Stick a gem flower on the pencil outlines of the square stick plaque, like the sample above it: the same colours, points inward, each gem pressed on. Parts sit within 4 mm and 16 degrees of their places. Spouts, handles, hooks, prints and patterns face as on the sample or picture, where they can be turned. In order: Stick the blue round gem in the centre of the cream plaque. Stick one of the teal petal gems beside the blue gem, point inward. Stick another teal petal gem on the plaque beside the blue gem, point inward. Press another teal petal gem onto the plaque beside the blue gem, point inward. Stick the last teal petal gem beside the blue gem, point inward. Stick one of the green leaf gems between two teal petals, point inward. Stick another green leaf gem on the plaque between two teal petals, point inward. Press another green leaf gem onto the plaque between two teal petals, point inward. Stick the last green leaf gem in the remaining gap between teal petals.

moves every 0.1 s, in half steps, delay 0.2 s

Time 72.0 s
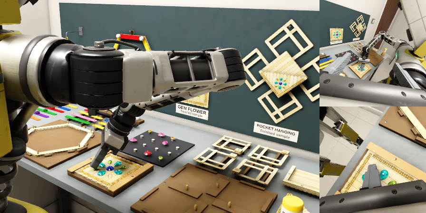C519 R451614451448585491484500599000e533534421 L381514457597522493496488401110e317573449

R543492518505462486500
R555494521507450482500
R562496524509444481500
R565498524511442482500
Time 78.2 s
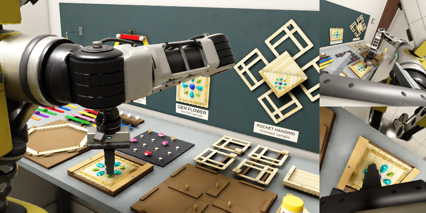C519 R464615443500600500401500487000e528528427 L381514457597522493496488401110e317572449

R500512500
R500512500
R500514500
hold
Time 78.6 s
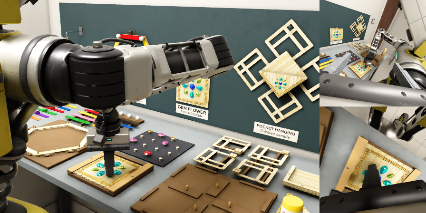C519 R464616443500600500401500487000e527530428 L381514456597522493496488401110e317572449

hold
R502494499
R501478502498502501540
R501470504497514500540
R502474506494526499540
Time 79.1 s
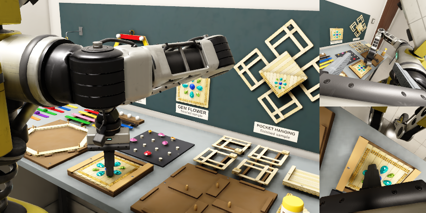C519 R464614443500600500401500487000e528528427 L381514457597522493496488401110e317573449

R504476512493540500540e500486497
R505474516491550501540e505484494
R506472518490556503540e504490492
R506472518488560504500e509492489
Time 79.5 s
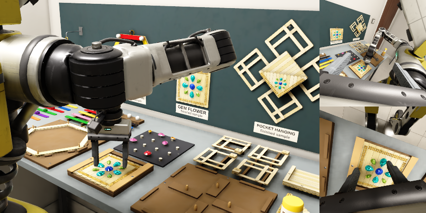C519 R465608445499600495401500516080e528525426 L381514457597522493496488401110e317572449

R505474521488560504500
R505476521489560505500
R507476520490560507500
R507476520492560509500
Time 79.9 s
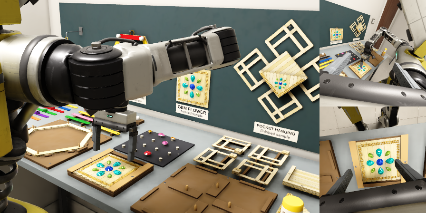C519 R466602449491599488419500558110e531524423 L381514457597522493496488401110e317572449

R507478522493560510500
R507480522493560510500e518494474
R508480521495560511500e517492473
R508480521495560511500
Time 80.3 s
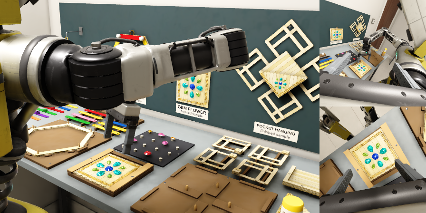C519 R468597454479597489454500589110e534523418 L381514457597522493496488401110e317572449

R509480523497560512500
R509482523499558513500
R510482520501554512500
R509484518502548509500
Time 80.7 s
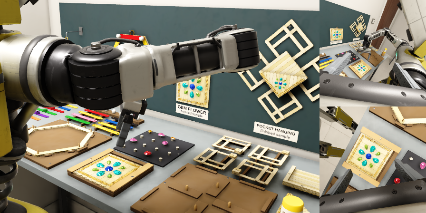C519 R470593459468595497492500600110e538523413 L381514457597522493496488401110e317572449

R507488512500536507500
R504494509501524504500
R502498506501512502500
hold
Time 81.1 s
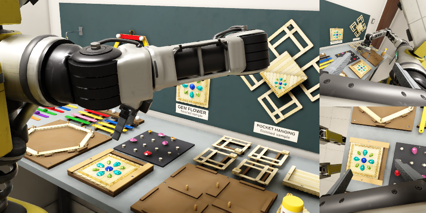C519 R471590462463592510526500597110e541523406 L381514457597522493496488401110e317572449

R500500500500500500500
hold
hold
hold
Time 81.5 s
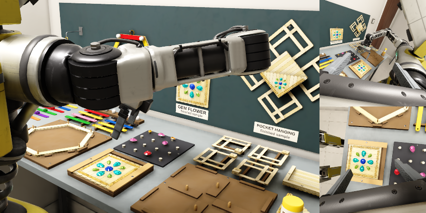C519 R471590462463592511528500596110e541523406 L381514457597522493496488401110e317572449

hold
hold
hold
hold
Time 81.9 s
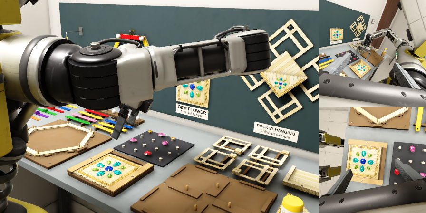C519 R471590462463592511528500596110e541523406 L381514457597522493496488401110e317572449

done
